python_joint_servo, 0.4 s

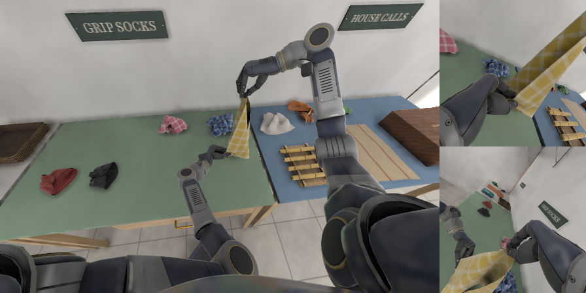R joints 32 72 -32 68 93 -97 -46, 559 -148 1197, 8 34 -94, 21 91 35, 0, tips 13 39 124, 21 50 126, 7 51 126, -13 47 122, -28 49 109. L joints -85 51 113 90 31 -58 -24, 497 -97 935, 15 -92 -38, -99 -16 0, 0, tips 13 -43 124, 22 -50 126, 2 -49 125, -13 -47 122, -28 -49 109. Torso joints 638. Base. Camera 108 -11 1492, 61 -7 -79, -12 -99 0
right.servo_j([0.553, 1.261, -0.556, 1.191, 1.623, -1.687, -0.811])
right.gripper.move(0.000)
right.move_thumb(0.013, 0.039, 0.124)
right.move_index(0.021, 0.050, 0.126)
right.move_middle(0.007, 0.051, 0.126)
right.move_ring(-0.013, 0.047, 0.122)
right.move_little(-0.028, 0.049, 0.109)
left.servo_j([-1.483, 0.898, 1.965, 1.569, 0.541, -1.015, -0.422])
left.gripper.move(0.000)
left.move_thumb(0.013, -0.043, 0.124)
left.move_index(0.022, -0.050, 0.126)
left.move_middle(0.002, -0.049, 0.125)
left.move_ring(-0.013, -0.047, 0.122)
left.move_little(-0.028, -0.049, 0.109)
torso.move(0.638)
base.move(0.000, 0.000, 0.000)

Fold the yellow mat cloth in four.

right.servo_j([0.563, 1.253, -0.555, 1.210, 1.612, -1.676, -0.789])
right.move_thumb(0.019, 0.072, 0.107)
right.move_index(0.019, 0.031, 0.117)
right.move_middle(0.005, 0.040, 0.120)
right.move_ring(-0.013, 0.048, 0.122)
left.servo_j([-1.475, 0.899, 1.945, 1.585, 0.504, -1.026, -0.407])
left.move_thumb(0.019, -0.076, 0.107)
left.move_index(0.019, -0.031, 0.117)
left.move_middle(0.005, -0.041, 0.120)
